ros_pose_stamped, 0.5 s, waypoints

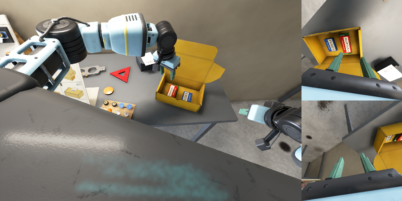R 449 -250 171, 58 1 -82, -1 100 0, 50. L 560 107 148, 14 -11 -98, 37 93 -5, 53. Base. Head 21 56. Camera 112 25 585, 52 20 -83, 35 -94 0
right_pose: {position: {x: 0.4486, y: -0.2500, z: 0.1705}, orientation: {x: -0.005, y: 0.953, z: 0.002, w: 0.303}}
right_gripper: {position: 0.0501}
left_pose: {position: {x: 0.5601, y: 0.1067, z: 0.1478}, orientation: {x: 0.184, y: 0.979, z: -0.043, w: 0.081}}
left_gripper: {position: 0.0533}
base: {forward: 0.0000, left: 0.0000, turn_left: 0.000}
head: {pan: 0.361, tilt: 0.979}

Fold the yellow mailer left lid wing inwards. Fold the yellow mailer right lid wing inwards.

right_pose: {position: {x: 0.4894, y: -0.2374, z: 0.1806}, orientation: {x: -0.141, y: 0.963, z: 0.009, w: 0.231}}
left_pose: {position: {x: 0.5538, y: 0.1453, z: 0.1817}, orientation: {x: 0.351, y: 0.932, z: -0.046, w: 0.073}}
left_gripper: {position: 0.0503}
base: {forward: 0.0001, left: 0.0002, turn_left: 0.001}
